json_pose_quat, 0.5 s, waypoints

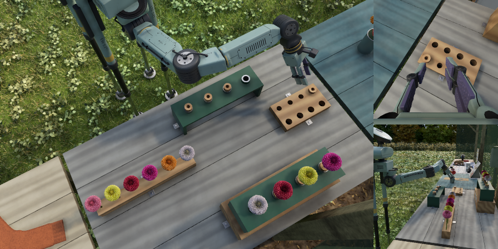R 833 378 151, 55 16 -82, 28 -96 0, 42. Base. Camera 1048 -328 1212, -31 19 -93, 63 78 -5
{"arm": {"position": [0.833, 0.378, 0.151], "rotation": [0.043, -0.944, -0.134, -0.300], "gripper": 0.042}, "base": [0.000, 0.000, 0.000]}

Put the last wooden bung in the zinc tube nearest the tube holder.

{"arm": {"position": [0.872, 0.428, 0.091], "rotation": [0.044, -0.941, -0.134, -0.306]}}
